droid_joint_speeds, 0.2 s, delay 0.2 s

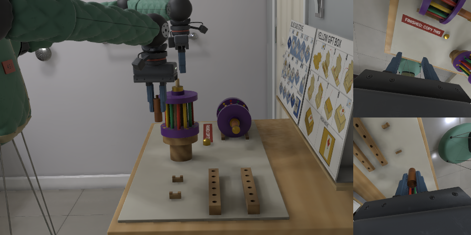R joints 121 63 -120 124 -80 80 -18, 629 -316 205, 0 0 -100, -96 26 0, 20. L joints 100 41 -93 110 -82 90 -111, 720 110 240, 0 0 -100, 0 -100 0, 53. Torso joints 615. Camera 646 -1591 509, 2 97 -26, 100 -4 -5

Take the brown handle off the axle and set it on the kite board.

[-0.25, 0.10, -0.17, 0.01, -0.33, -0.24, -0.03, 0.99, 0.00, 0.00, 0.00, 0.00, 0.00, 0.00, 0.00, 0.52, 0.003]
